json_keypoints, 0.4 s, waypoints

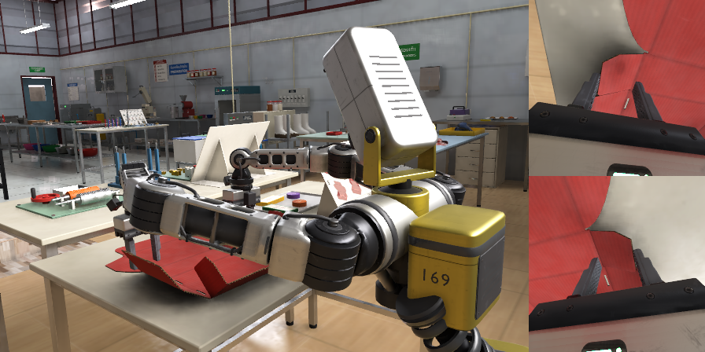R 580 -101 54, 0 4 -100, -1 -100 -4, 52. L 581 224 55, 0 -5 -100, 0 -100 5, 52. Base. Camera -320 743 432, 68 -71 -18, -73 -68 -3
{"right": {"points": [579.8, -106.1, 174.3, 580.7, -65.1, 55.9, 579.8, -137.0, 52.9]}, "left": {"points": [580.9, 229.5, 175.0, 581.1, 187.6, 56.8, 581.1, 259.9, 53.4]}, "base": [0.0, 0.0, 0.000]}

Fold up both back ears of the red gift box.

{"right": {"points": [579.8, -99.7, 174.3, 580.2, -56.8, 56.9, 579.9, -126.6, 52.2]}, "left": {"points": [581.6, 223.0, 175.6, 581.2, 179.3, 58.4, 581.7, 249.5, 53.3]}}
